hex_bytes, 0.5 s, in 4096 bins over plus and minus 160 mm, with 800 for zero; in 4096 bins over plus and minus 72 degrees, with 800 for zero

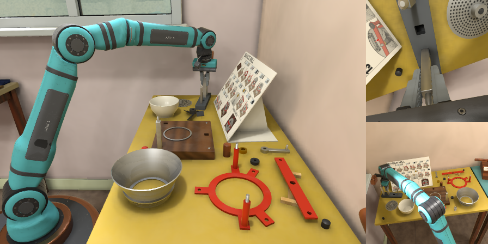R 103 357 1197, 5 98 20, -97 0 24, 14. Base. Camera 455, -1 43 90, 100 2 0

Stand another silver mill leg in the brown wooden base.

85C7D25CB800800800FEF800800800
